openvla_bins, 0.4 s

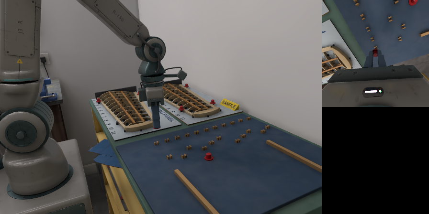R -14 49 771, 7 94 33, 12 32 -94, 13. Base. Camera 387, -7 -94 -34

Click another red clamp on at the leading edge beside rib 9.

80 113 182 128 126 126 0 128 128 128
